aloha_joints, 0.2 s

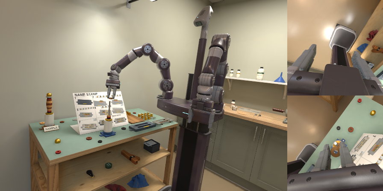R joints 39 14 28 92 -138 -51 -113, 445 -353 1133, 37 38 -85, 71 -71 0, 26. L joints 11 -11 26 132 0 33 0, 275 231 1102, -1 0 -100, 20 -98 0, 94. Torso joints 814. Base. Camera 1058 599 1363, -69 -70 -18, -72 68 10
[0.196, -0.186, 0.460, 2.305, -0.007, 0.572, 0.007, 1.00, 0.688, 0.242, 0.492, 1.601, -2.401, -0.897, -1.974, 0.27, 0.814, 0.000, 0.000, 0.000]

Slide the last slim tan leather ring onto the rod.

[0.196, -0.185, 0.460, 2.305, -0.007, 0.572, 0.007, 1.00, 0.652, 0.253, 0.489, 1.591, -2.393, -0.882, -1.947, 0.17, 0.814, 0.000, 0.000, 0.000]
